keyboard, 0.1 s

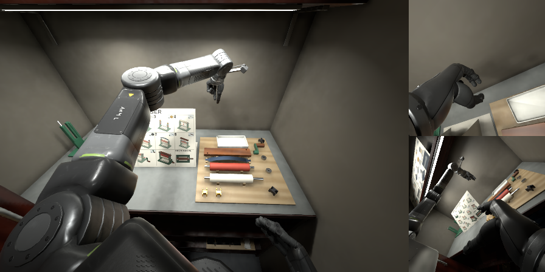R 136 408 74, -95 -6 32, 32 -3 95, 96, tips 15 -12 123, 21 106 124, 4 106 125, -13 107 122, -28 104 102. L 68 317 677, 0 100 0, 9 0 -100, 25, tips 15 -27 124, 23 -67 126, 6 -68 125, -10 -40 66, -21 -39 60. Base. Head 34 40. Camera 590, 0 65 76, 100 0 0

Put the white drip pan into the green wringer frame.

L> x1 B -1 0 -2.2
